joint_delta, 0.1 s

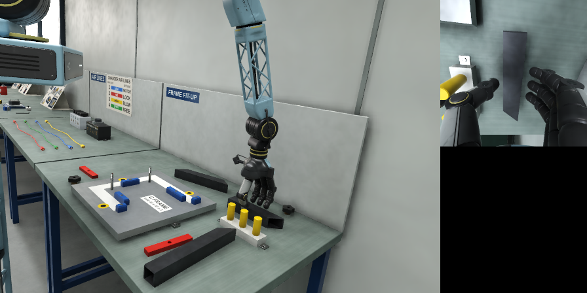R joints -3 68 2 94 -3 15 -20, 733 67 52, 4 3 -100, 89 45 5, 59, tips 0 -42 176, 30 40 178, 0 40 178, -30 39 178. Torso joints 821. Camera 277 -772 481, 34 91 -24, 94 -32 10

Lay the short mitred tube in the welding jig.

R500507500496500494500499t500500500i500500500m500500500r500500501
